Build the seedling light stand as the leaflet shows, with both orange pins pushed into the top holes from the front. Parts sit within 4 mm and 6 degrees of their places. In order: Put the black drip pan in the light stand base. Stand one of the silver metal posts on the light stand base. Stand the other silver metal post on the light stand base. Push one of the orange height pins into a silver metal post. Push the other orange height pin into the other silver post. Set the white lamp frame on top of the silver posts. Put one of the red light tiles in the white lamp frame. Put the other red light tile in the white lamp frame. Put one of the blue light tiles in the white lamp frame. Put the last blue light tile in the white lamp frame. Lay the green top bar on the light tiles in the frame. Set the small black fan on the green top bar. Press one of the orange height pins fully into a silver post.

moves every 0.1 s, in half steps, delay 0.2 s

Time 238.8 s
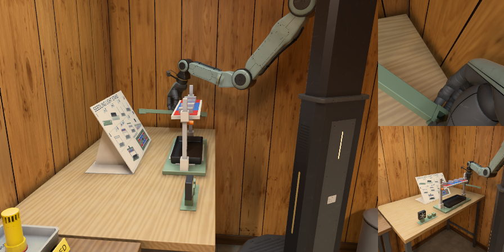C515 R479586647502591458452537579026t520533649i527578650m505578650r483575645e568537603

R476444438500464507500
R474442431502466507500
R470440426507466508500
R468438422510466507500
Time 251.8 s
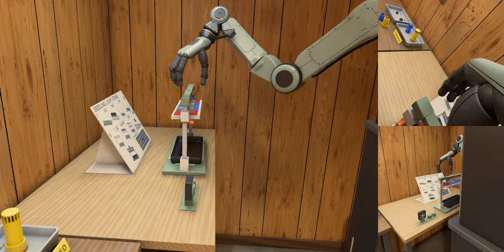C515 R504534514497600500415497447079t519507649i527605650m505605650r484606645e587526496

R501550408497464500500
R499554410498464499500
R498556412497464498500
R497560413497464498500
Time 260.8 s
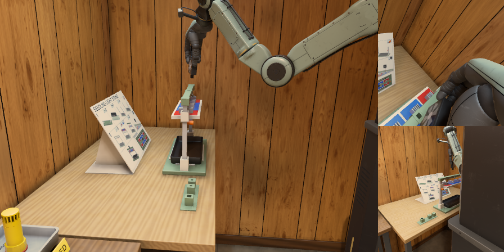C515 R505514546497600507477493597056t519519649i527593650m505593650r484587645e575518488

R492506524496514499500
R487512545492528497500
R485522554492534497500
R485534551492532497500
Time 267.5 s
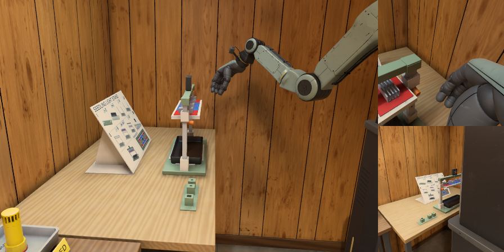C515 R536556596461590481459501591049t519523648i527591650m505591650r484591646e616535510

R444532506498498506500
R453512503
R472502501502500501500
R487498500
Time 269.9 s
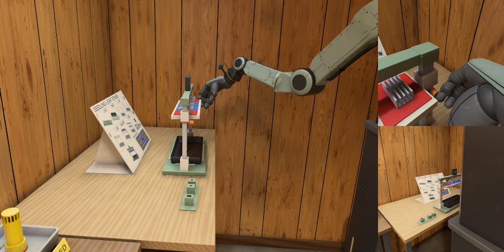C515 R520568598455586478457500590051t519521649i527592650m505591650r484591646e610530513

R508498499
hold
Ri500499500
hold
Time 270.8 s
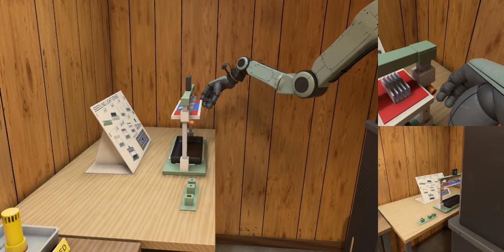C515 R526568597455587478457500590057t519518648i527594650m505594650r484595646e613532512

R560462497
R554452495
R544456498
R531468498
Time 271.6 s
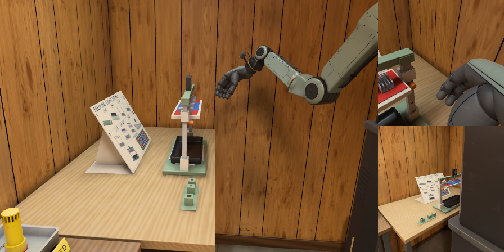C515 R543555596455586478457500590060t519517648i527596650m505596650r484596646e621537510

hold
hold
hold
hold
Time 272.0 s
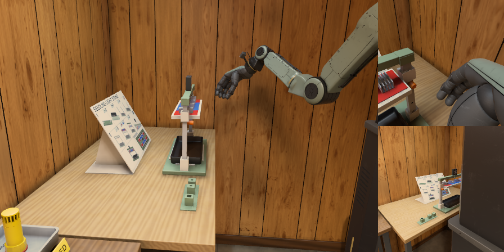C515 R543555596455586478457500590060t519517648i527596650m505596650r484596646e621537510

hold
hold
hold
hold
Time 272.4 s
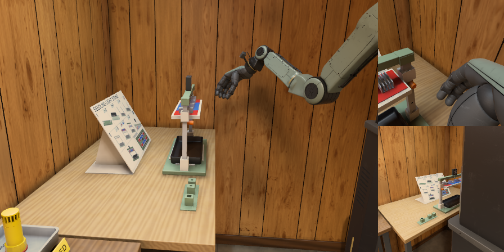C515 R543555596455586478457500590060t519517648i527596650m505596650r484596646e621537511

hold
hold
hold
hold
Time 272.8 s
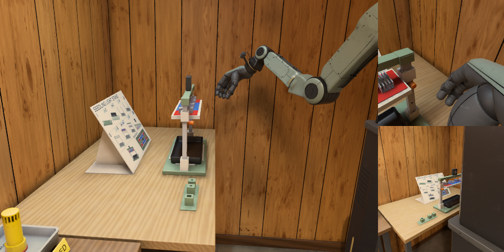C515 R543555596455586478457500590060t519517648i527596650m505596650r484596646e621537511

done
